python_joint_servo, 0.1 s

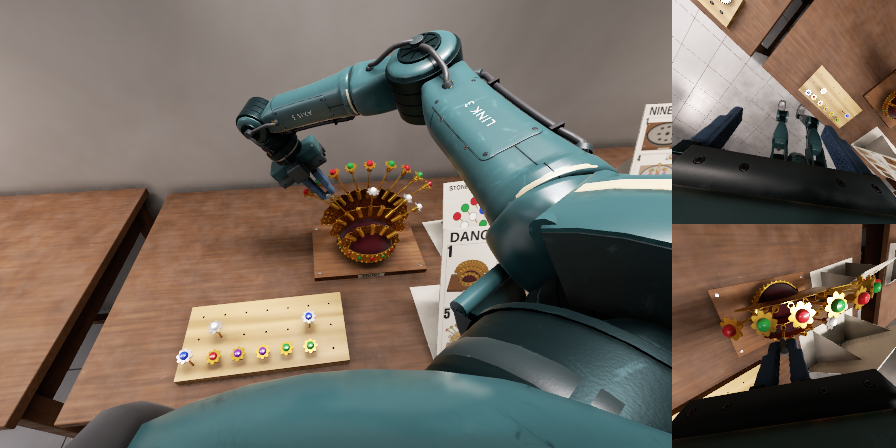R joints 98 27 -122 66 -85 99 -115, 515 -320 232, -30 -49 -82, -40 -72 57, 14. L joints 123 41 -97 92 -65 103 -128, 450 201 484, 0 0 -100, 0 -100 0, 110. Torso joints 459. Base. Head -36 46. Camera 95 -47 638, 57 -41 -72, -58 -81 0
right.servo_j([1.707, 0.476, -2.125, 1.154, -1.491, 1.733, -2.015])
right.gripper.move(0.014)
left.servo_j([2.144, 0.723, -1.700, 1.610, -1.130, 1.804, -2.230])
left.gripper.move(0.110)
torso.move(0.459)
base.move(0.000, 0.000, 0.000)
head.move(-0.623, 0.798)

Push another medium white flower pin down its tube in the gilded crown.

right.servo_j([1.685, 0.471, -2.136, 1.139, -1.501, 1.726, -2.019])
right.gripper.move(0.000)
left.servo_j([2.144, 0.723, -1.700, 1.609, -1.130, 1.804, -2.231])
head.move(-0.620, 0.796)
